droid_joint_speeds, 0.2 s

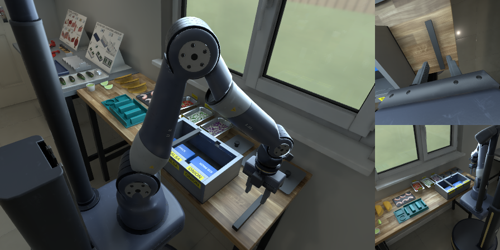R joints 38 24 105 -1 51 -38, 345 -222 971, -1 -1 -100, 2 -100 1, 46. Torso joints 531. Base. Camera -154 -382 1565, 58 57 -59, 73 -68 6

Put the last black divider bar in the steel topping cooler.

[0.00, 0.25, 0.14, -0.01, -0.38, 0.00, 0.65, 0.000, 0.000, 0.000, 0.00]
